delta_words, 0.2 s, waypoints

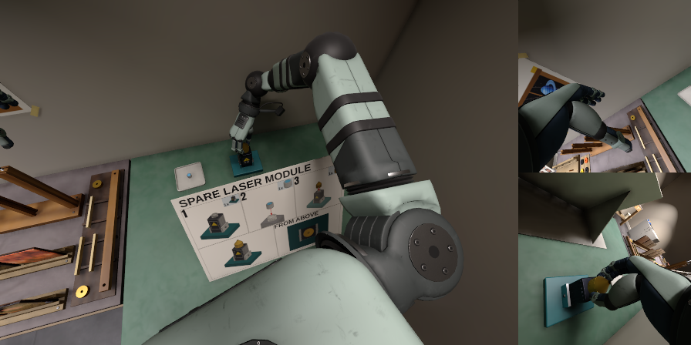R -49 571 423, 0 100 -2, -57 -2 -82, 23, tips 13 21 104, 20 57 105, 5 56 105, -8 36 47. L -411 258 243, 0 100 0, 48 0 -88, 81, tips 13 10 103, 18 -89 104, 3 -89 105, -11 -90 102. Base. Head -29 60. Camera 684, 0 87 49, 100 0 0

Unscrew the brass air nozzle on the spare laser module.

R right 1 cw 2 tipright 1 close 16t501508498i499496499m500496498r500499500 L right 0 tipaway 0 B500500500
